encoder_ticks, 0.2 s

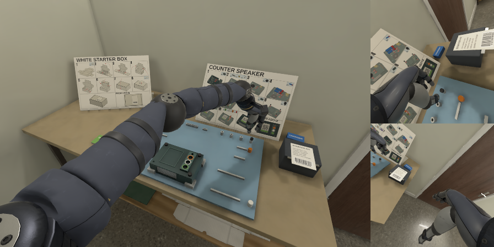R joints -10 130 22 114 104 -51 43, 500 -305 312, 0 0 -100, 100 0 0, 96, tips 15 -12 123, 21 106 124, 4 106 125, -13 107 122, -28 104 102. L joints 89 13 -102 34 109 -47 -15, 770 119 91, -1 0 -100, -85 52 1, 13, tips 15 -28 124, 15 -67 125, 6 -44 74, -10 -40 66, -21 -40 59. Torso joints 634. Base. Head 33 37. Camera 123 47 560, 67 43 -60, 54 -84 0
1929,3528,2295,3350,3234,1468,2542,96,15,-12,123,21,106,124,4,106,125,-13,107,122,-28,104,102,3063,2191,882,2437,3289,1518,1881,13,15,-28,124,15,-67,125,6,-44,74,-10,-40,66,-21,-40,59,634,0,0,2048,2423,2469

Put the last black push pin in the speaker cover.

1929,3528,2295,3351,3234,1468,2542,96,15,-12,123,21,106,124,4,106,125,-13,107,122,-28,104,102,3044,2165,892,2383,3290,1522,1856,13,16,-28,124,14,-67,126,6,-44,74,-10,-40,66,-21,-40,59,634,0,0,2048,2421,2469
